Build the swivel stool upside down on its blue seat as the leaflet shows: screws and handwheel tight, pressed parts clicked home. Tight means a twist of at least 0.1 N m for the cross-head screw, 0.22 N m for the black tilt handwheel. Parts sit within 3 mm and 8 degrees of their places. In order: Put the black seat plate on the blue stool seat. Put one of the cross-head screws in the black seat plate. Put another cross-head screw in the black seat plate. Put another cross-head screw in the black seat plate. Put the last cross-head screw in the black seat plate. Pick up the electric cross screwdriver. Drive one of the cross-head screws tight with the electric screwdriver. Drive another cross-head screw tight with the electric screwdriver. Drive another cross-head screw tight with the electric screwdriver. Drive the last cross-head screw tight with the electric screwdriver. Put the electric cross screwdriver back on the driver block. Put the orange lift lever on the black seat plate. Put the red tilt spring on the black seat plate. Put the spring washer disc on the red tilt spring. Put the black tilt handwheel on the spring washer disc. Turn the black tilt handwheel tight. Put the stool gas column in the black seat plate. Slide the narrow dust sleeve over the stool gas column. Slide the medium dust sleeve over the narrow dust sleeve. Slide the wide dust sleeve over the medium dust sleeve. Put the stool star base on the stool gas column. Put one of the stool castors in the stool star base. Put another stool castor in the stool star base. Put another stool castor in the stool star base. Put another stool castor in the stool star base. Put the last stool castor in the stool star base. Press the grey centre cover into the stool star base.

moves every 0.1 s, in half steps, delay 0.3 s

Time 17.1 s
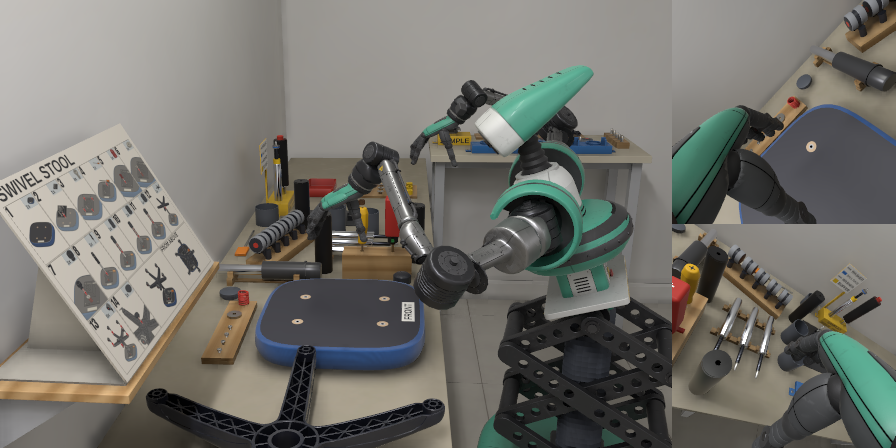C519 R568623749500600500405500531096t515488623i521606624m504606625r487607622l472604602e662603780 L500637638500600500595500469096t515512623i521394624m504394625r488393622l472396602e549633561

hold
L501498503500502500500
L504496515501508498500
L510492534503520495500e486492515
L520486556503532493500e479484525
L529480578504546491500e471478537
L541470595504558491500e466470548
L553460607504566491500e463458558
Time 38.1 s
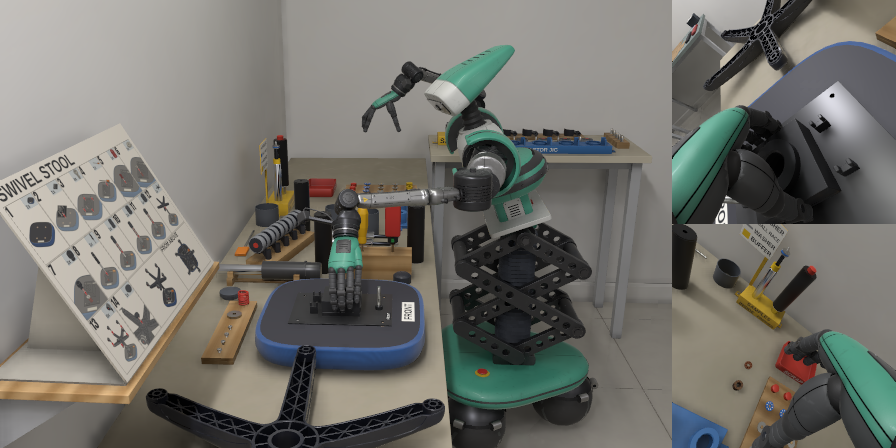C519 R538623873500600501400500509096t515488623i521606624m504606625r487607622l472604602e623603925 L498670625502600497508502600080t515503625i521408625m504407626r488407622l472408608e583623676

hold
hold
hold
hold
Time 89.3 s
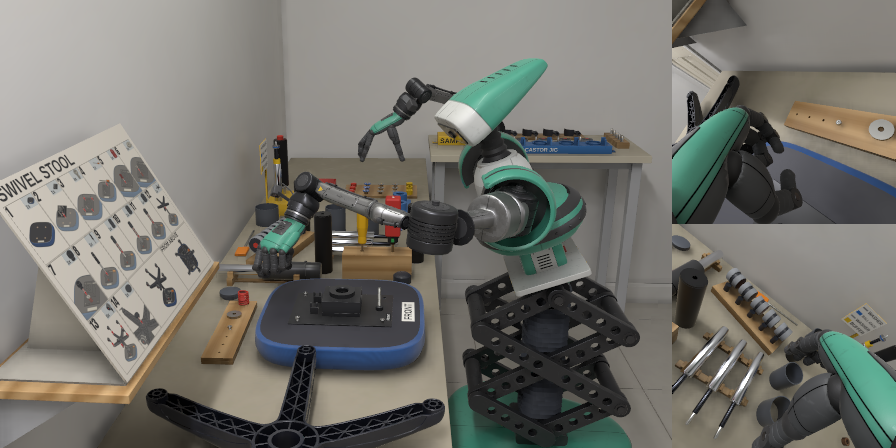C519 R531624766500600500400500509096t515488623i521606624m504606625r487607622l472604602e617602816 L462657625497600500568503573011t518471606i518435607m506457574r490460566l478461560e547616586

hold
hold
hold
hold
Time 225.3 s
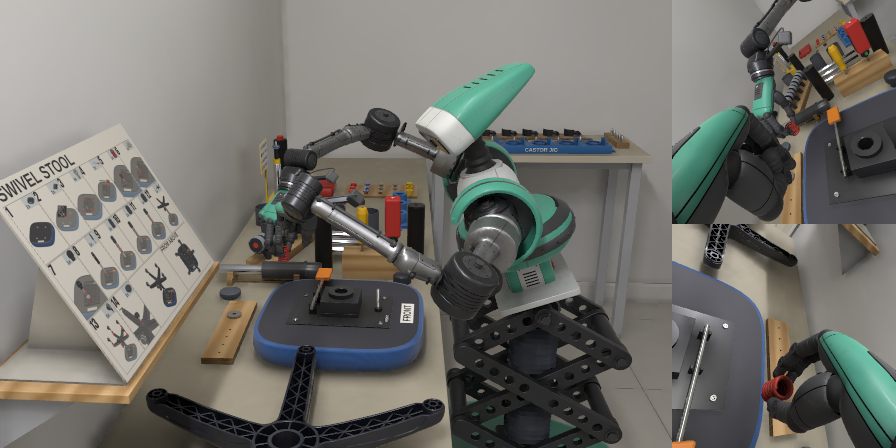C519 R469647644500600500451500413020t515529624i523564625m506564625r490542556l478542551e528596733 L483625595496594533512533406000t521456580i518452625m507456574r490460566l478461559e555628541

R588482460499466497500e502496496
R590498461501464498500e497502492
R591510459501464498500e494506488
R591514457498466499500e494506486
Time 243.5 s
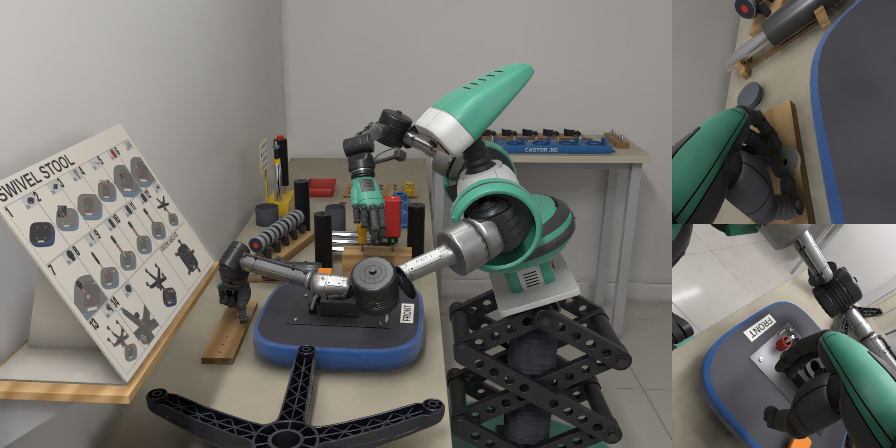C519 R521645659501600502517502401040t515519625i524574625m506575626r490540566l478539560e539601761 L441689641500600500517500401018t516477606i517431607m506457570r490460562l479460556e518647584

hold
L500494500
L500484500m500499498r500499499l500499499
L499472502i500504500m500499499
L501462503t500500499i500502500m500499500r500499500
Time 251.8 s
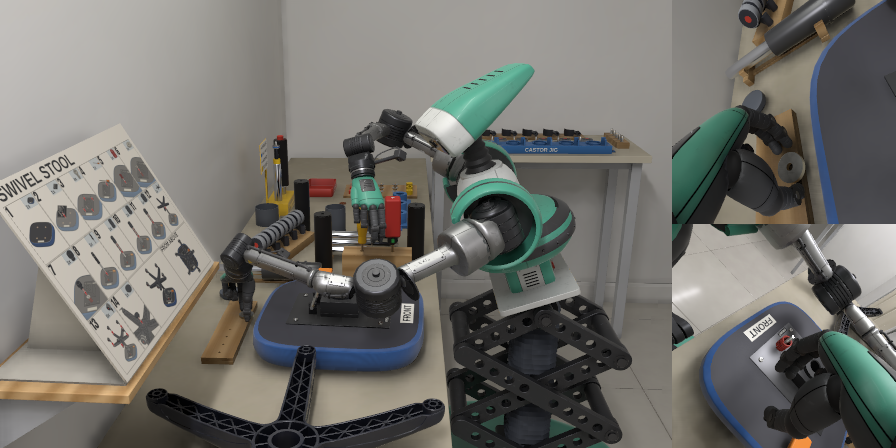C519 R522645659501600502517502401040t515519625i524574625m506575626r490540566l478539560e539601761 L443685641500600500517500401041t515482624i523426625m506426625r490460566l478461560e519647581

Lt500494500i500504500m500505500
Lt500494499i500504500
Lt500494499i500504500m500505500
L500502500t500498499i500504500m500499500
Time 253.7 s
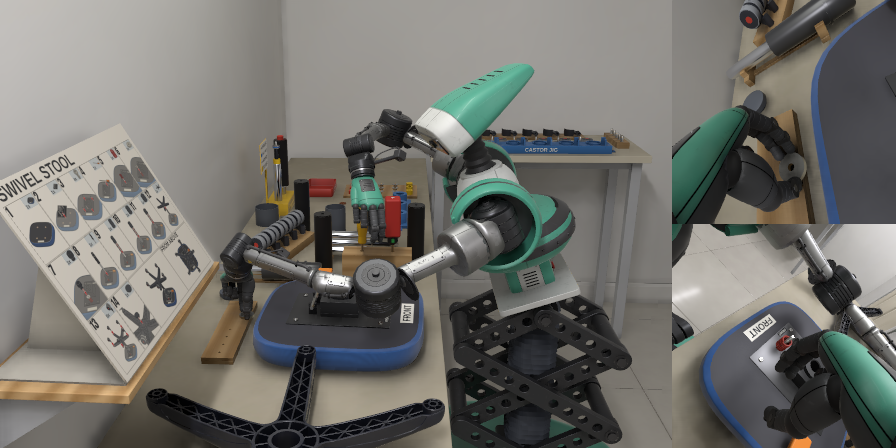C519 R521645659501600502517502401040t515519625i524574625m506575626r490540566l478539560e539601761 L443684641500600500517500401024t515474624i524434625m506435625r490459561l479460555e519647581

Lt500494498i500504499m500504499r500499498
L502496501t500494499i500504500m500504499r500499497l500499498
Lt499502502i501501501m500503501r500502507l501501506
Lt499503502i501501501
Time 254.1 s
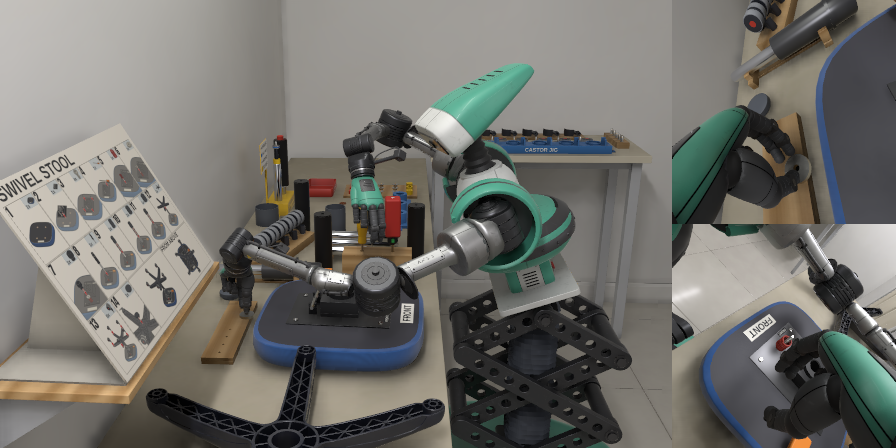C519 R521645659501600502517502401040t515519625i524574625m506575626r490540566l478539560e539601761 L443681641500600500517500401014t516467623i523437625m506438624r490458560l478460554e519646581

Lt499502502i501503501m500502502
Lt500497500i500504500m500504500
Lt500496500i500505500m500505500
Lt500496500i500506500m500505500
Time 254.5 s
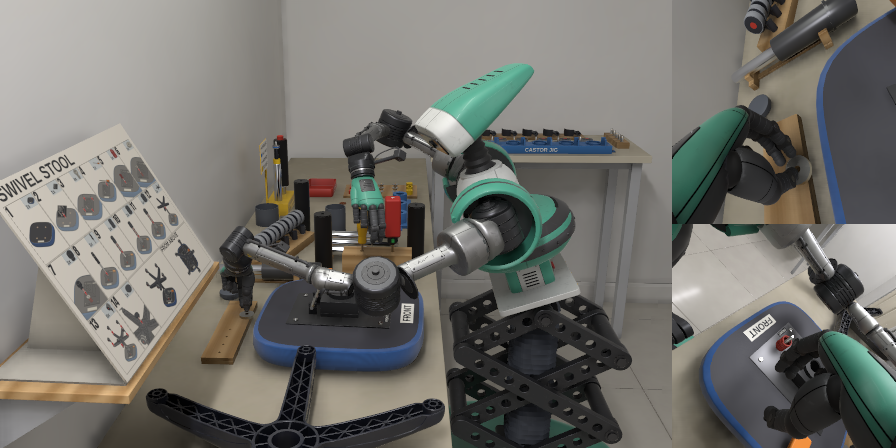C519 R521645659501600502517502401040t515519625i524574625m506575626r490540566l478539560e539601761 L443681641500600500517500401010t515466624i524439625m506442625r490460564l479461558e518646581

Lt500497500i500505500m500505500
Lt500507500i500492500m500491500
Lt500513500i500484500m500484500
Lt500518500i500479500m500479500
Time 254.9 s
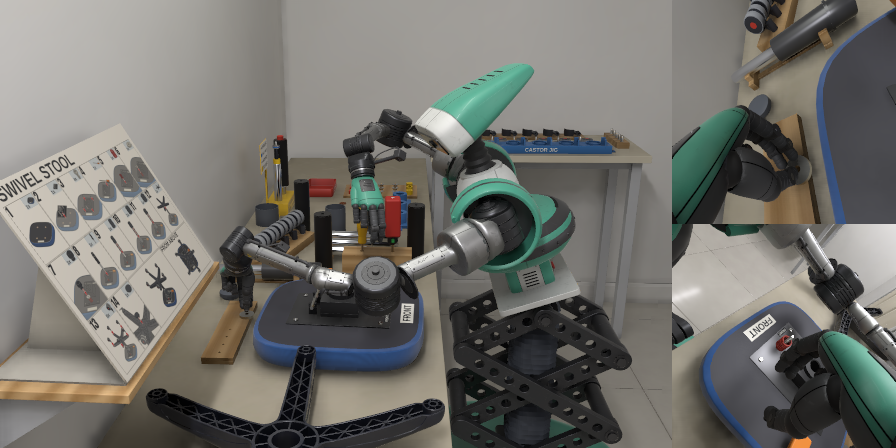C519 R521645659501600502517502401040t515519625i524574625m506575626r490540566l478539560e539601761 L443681641500600500517500401002t515462624i524445626m506446625r490460566l479461559e518646581

Lt500515500m500484500
Lt500509500m500491500
hold
hold
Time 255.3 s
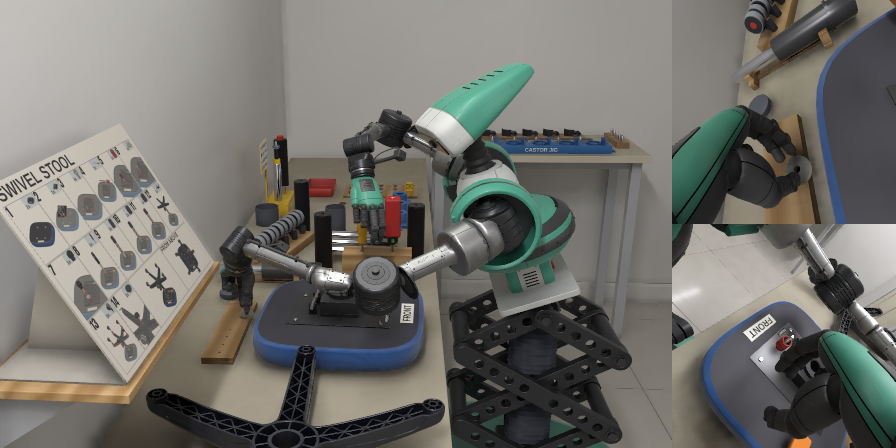C519 R521645659501600502517502401040t515519625i524574625m506575626r490540566l478539560e539601761 L443681641500600500517500401025t515473624i524433626m506433625r490460566l479461559e518646581

hold
L500500500
hold
L500502500
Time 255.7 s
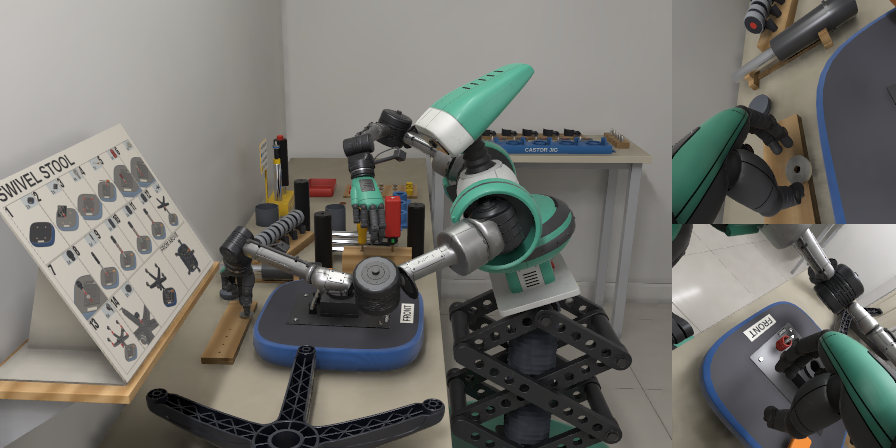C519 R521645659501600502517502401040t515519625i524574625m506575626r490540566l478539560e539601761 L443681641500600500517500401042t515482624i524425626m506425625r490460566l479461559e519646581

L502506501
L502510501
L500512500
L500512500
L500512500
L500508500
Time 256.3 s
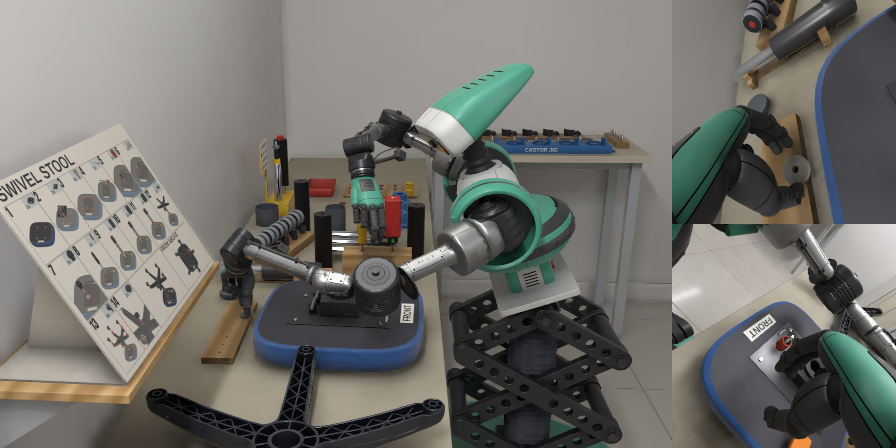C519 R521645659501600502517502401040t515519625i524574625m506575626r490540566l478539560e539601761 L443682641500600500517500401042t515482624i524425626m506425625r490460566l479461559e519646581

hold
hold
hold
hold
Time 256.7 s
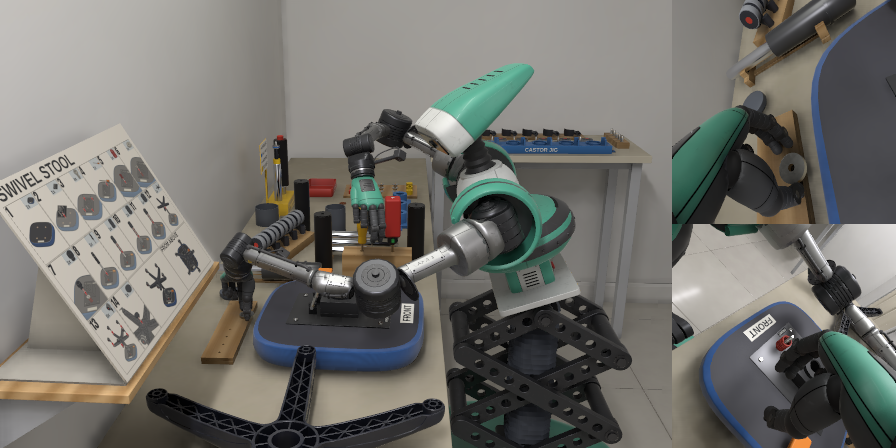C519 R521645659501600502517502401040t515519625i524574625m506575626r490540566l478539560e539601761 L443684641500600500517500401042t515482624i524425626m506425625r490460566l479461559e519647581

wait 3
Lt500494500i500506500m500505500
hold
Li500506500m500505500
Lt500496500i500506500m500505500
Lt500496500i500506500m500505500
Lt500501500i500501500m500505500
Lm500506500
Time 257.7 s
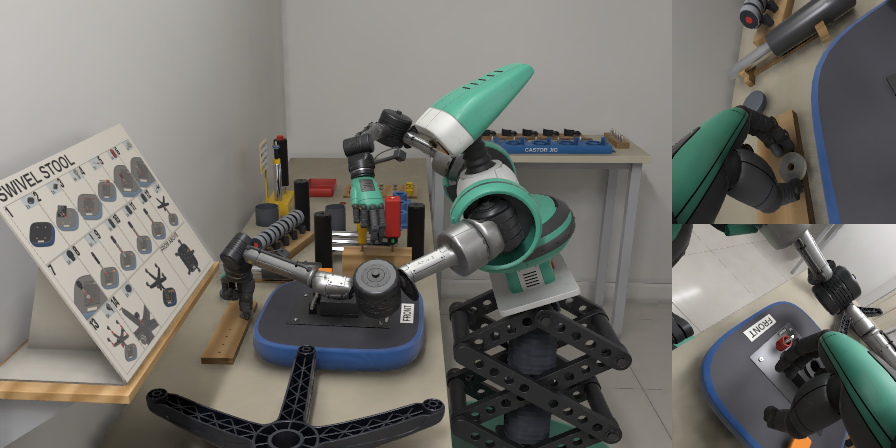C519 R521645659501600502517502401040t515519625i524574625m506575626r490540566l478539560e539601761 L443684641500600500517500401032t515477624i524431626m506429625r490460566l479461559e519647581

Lt500496499i499503499m500501499r500500499
Li499504499r500500498l500500498
Lr500500497
Ll500500498
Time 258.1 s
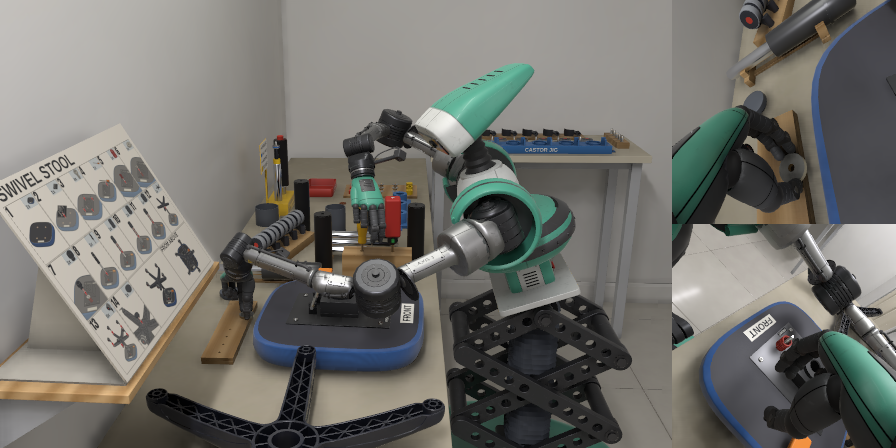C519 R521645659501600502517502401040t515519625i524574625m506575626r490540566l478539560e539601761 L443684641500600500517500401029t515478624i524433626m506434626r490460566l479461559e519647581

Lr500499498
Ll500500499
hold
hold
L502500505
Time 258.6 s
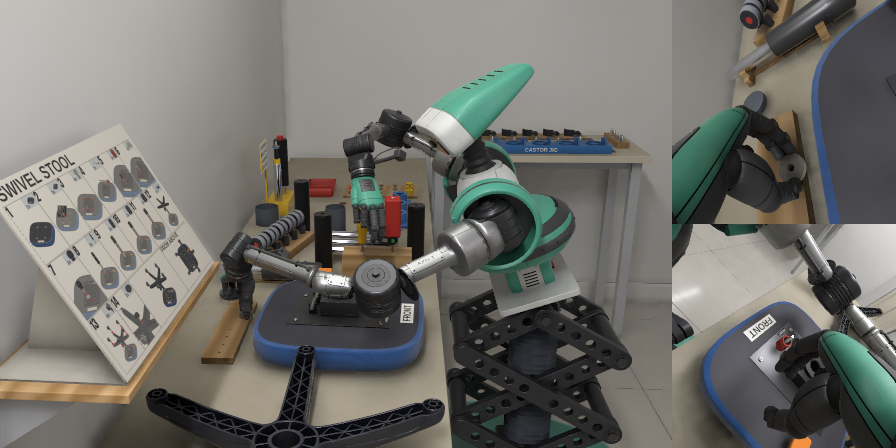C519 R521645659501600502517502401040t515519625i524574625m506575626r490540566l478539560e539601761 L443684641500600500517500401026t515476624i524435625m506433625r490459563l479461557e519647581

L501500512
L501502516500496500500
L503500517500492500500
L503500517500490500500
L501502516500490500500
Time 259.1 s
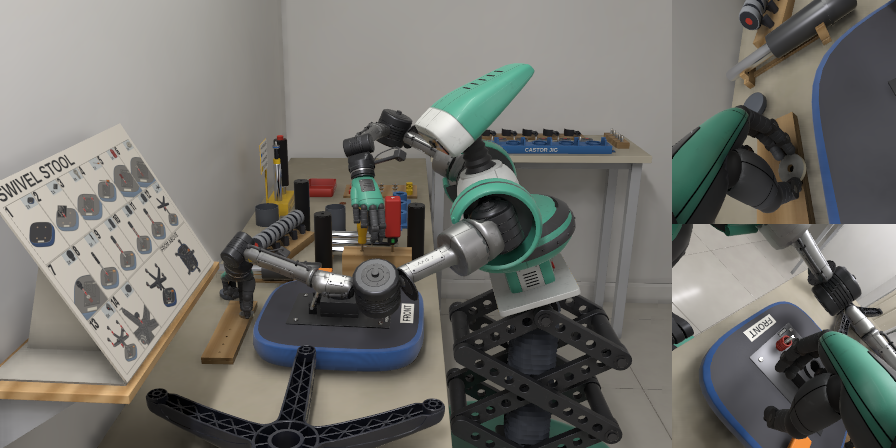C519 R521645659501600502517502401040t515519625i524574625m506575626r490540566l478539560e539601761 L443684643500600500517500402026t514476624i523436625m506434625r490459563l479461557e519647582

L501500516500492500500
L503500517500492500500
L503502517500492500500
L503500517500490500500
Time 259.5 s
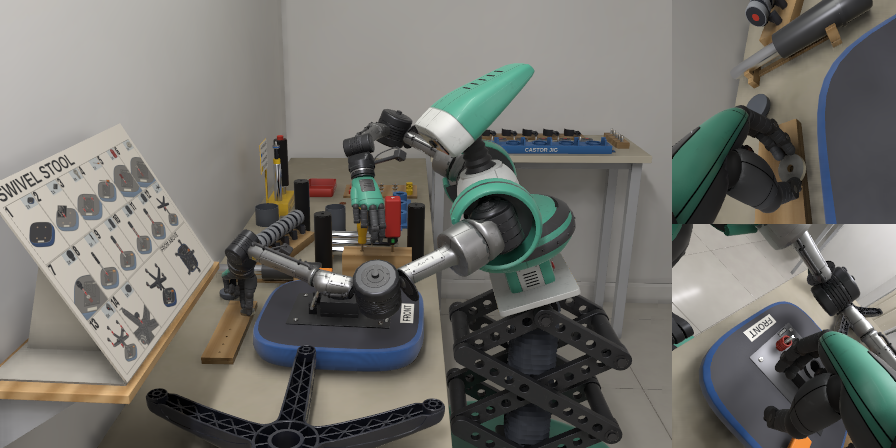C519 R521645659501600502517502401040t515519625i524574625m506575626r490540566l478539560e539601761 L443684646500600500524500403026t514475624i523436625m506434625r490459563l479461557e519648582

L503500517500490500500
L501500516500492500500
L501500516500492500500
L501500516500490500500
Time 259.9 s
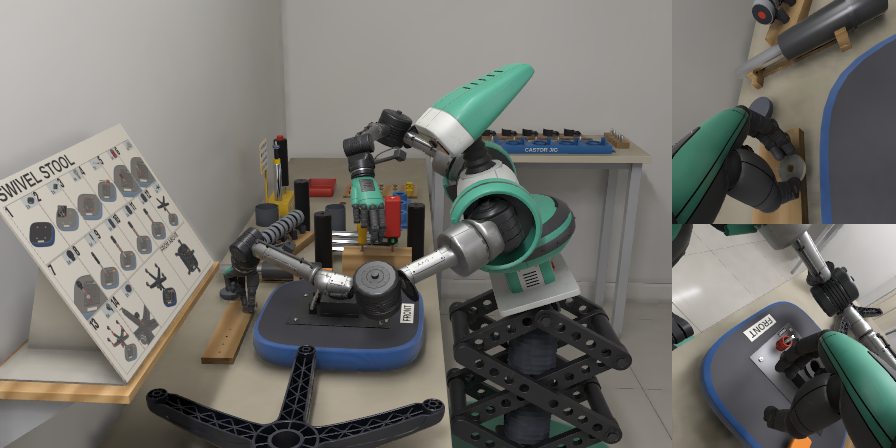C519 R521645659501600502517502401040t515519625i524574625m506575626r490540566l478539560e539601761 L444684650500600500531500405026t514475624i523436625m506434625r490459563l479461557e519648582

L503500517500490500500
L503500517502492501500
L501502516500492500500
L501502516500492500500
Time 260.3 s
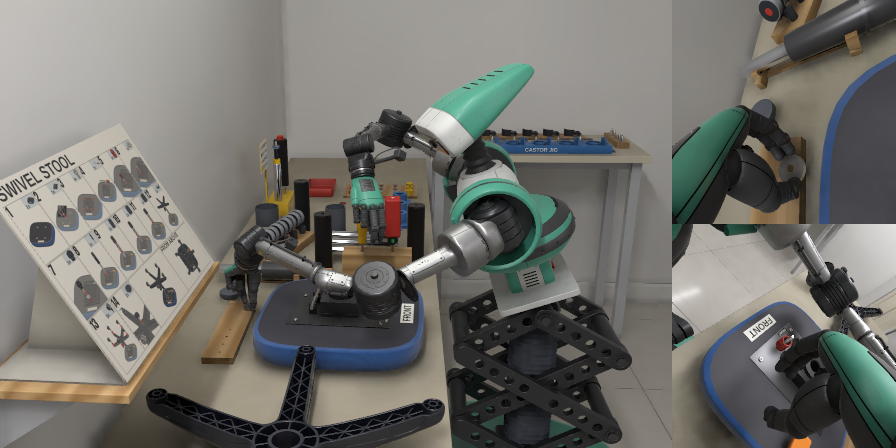C519 R521645659501600502517502401040t515519625i524574625m506575626r490540566l478539560e539601761 L444684653500600500537500407026t514475624i523436625m506434625r490459563l479461557e519649583

L503500517500492500500
L503500517500490500500
L501500516500490500500
L500500513500492500500
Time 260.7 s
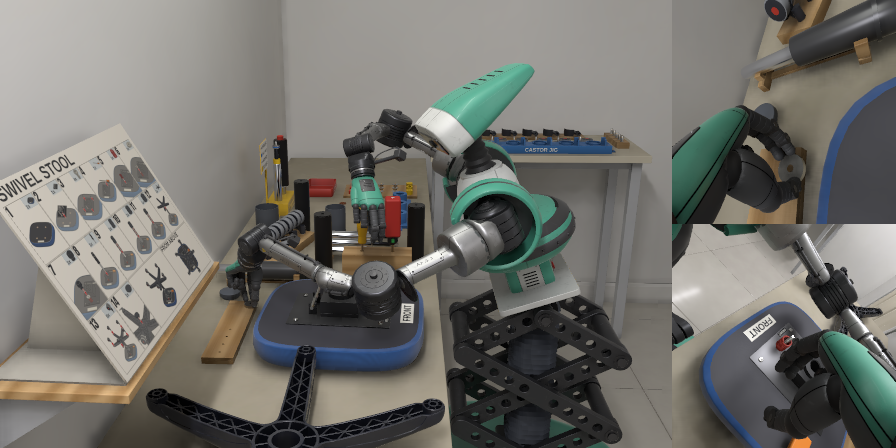C519 R521645659501600502517502401040t515519625i524574625m506575626r490540566l478539560e539601761 L445684657500600500543500410025t514475624i523436625m506434625r490459563l479461557e519649584

L501500507
hold
Lt502498500i500501500m500501500
hold
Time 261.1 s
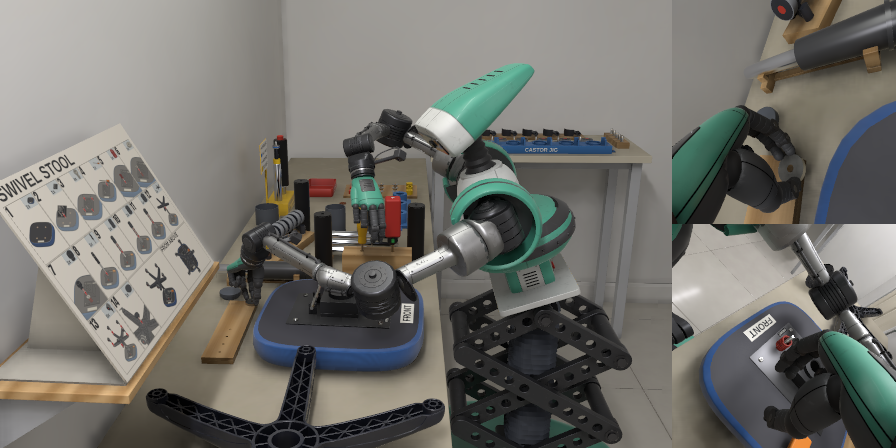C519 R521645659501600502517502401040t515519625i524574625m506575626r490540566l478539560e539601761 L445684660500600500549500413025t514475624i523436625m506434625r490459563l479461557e518649585

hold
L501502503
L502502505
L503502508
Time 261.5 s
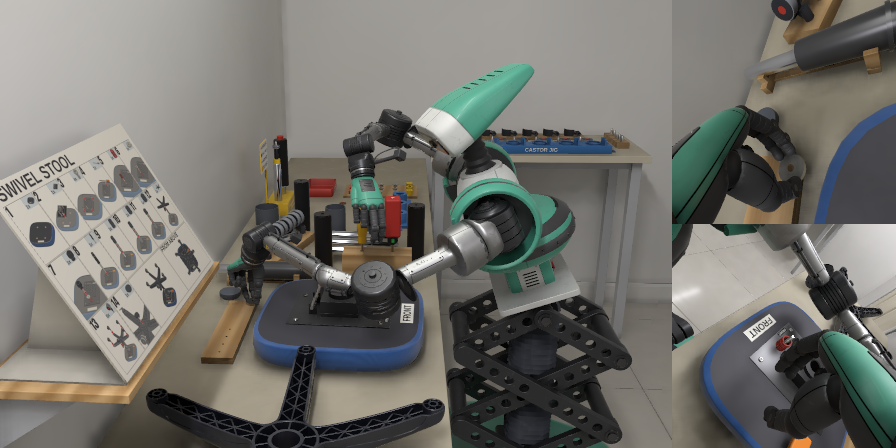C519 R521645659501600502517502401040t515519625i524574625m506575626r490540566l478539560e539601761 L445684660500600500549500413025t516475624i524436625m506434625r490459563l479461557e518649585

L504502506
hold
L501502503
Lt499498500
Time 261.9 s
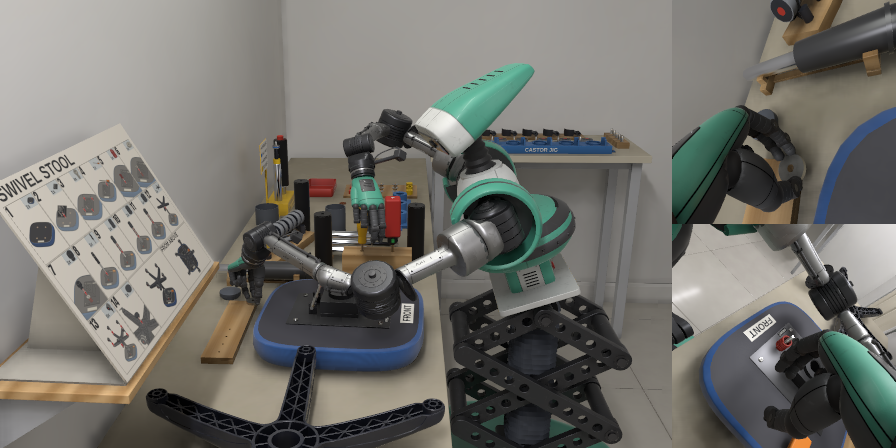C519 R521645659501600502517502401040t515519625i524574625m506575626r490540566l478539560e539601761 L445684661500600500549500413025t516475624i524436625m506434625r490459563l479461557e518649585

hold
Lt500498500
Lt500499500i501500500
L500504500t501500500i500499500m500499500
L500506500t501501500i500498500m500498500
L500508500t501502500i499497500m500497500
L500510500t500503500i500497500m500497500
L498508499t500503500i500497500m500497500
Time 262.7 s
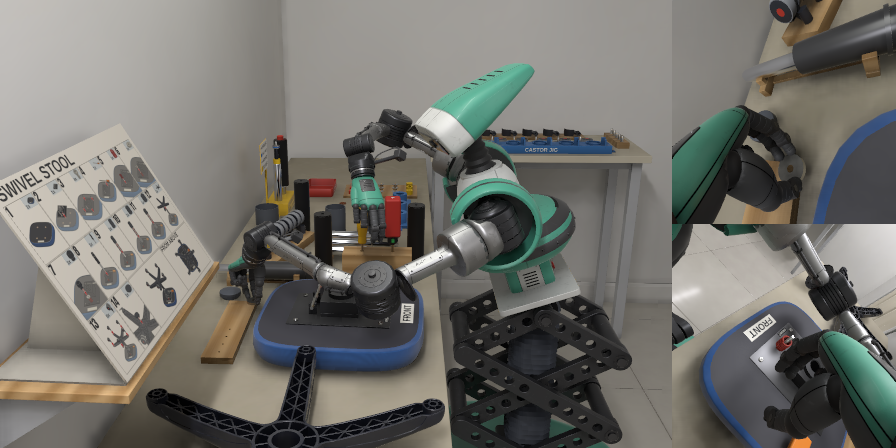C519 R522645659501600502517502401040t515519625i524574625m506575626r490540566l478539560e539601761 L445684661500600500549500413025t515475624i524436625m506434625r490459563l479461557e518650585

Lt499503500
hold
L502498501
L502500501t500499500i500497500m500499500r500500501l500500501
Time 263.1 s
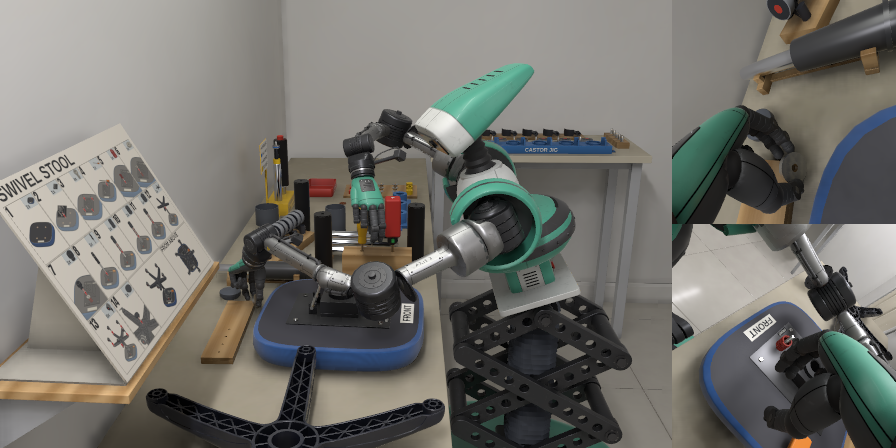C519 R521645659501600502517502401040t515519625i524574625m506575626r490540566l478539560e539601761 L445686661500600500549499413032t516478624i524432625m506431625r490459563l479461557e518650585

Lt500498500r500500502l500500502
hold
hold
Lt500499500
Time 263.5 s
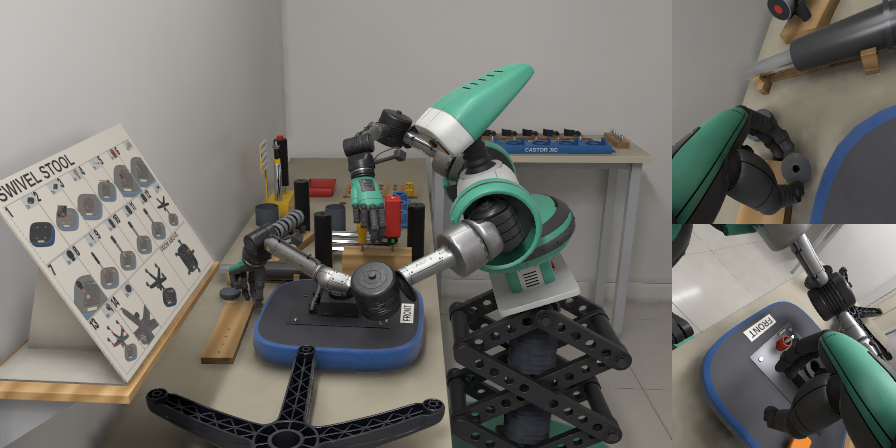C519 R521645659501600502517502401040t515519625i524574625m506575626r490540566l478539560e539601761 L445686661500600500549500413035t515480625i524431625m506429625r490459563l478461557e518650585

hold
L500492500
L500478500t499499500e495486496
L500470500r500501501
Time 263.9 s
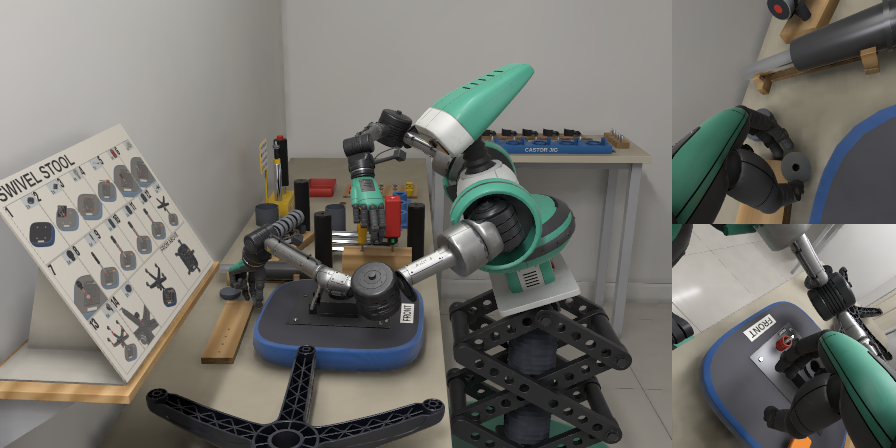C519 R521645659501600502517502401040t515519625i524574625m506575626r490540566l478539560e539601761 L445686661500600500549500413035t516479625i524428625m506429625r490459564l478461559e518650585

L502470501501504503500
L503476499500508504500l501500501
L503486499499512506500r500500501
L504492500501516507500
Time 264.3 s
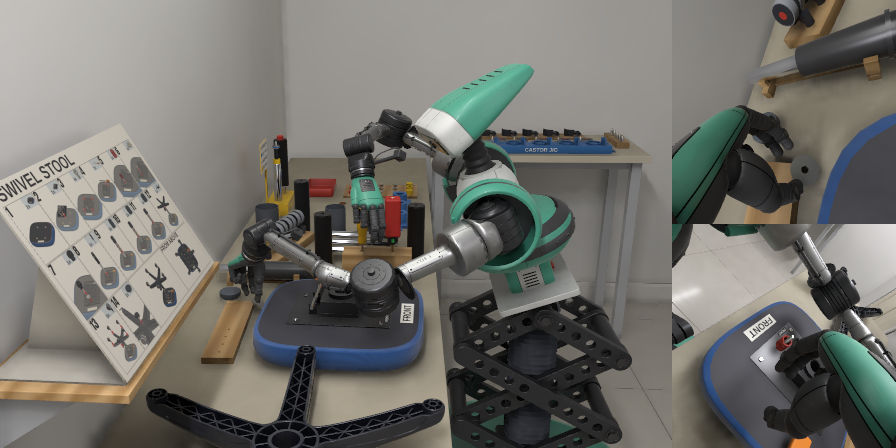C519 R521645659501600502517502401040t515519625i524574625m506575626r490540566l478539560e539601761 L445682661500600500548500412034t515478625i524428625m506429625r490460565l478461559e518648585

L504494500500518509500
L503494499500516509500
L504494500500516509500
L504494500501518507500
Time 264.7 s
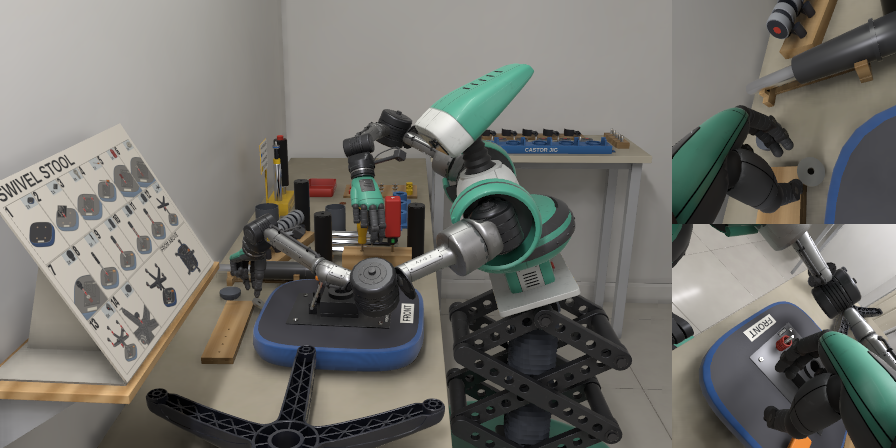C519 R521645659501600502517502401040t515519625i524574625m506575626r490540566l478539560e539601761 L446679661495600500539502408034t515478625i524428625m506429625r490460566l479461560e518647584

L505494498501518507500
L504494500500516509500
L504494500500516509500
L504494500500516509500
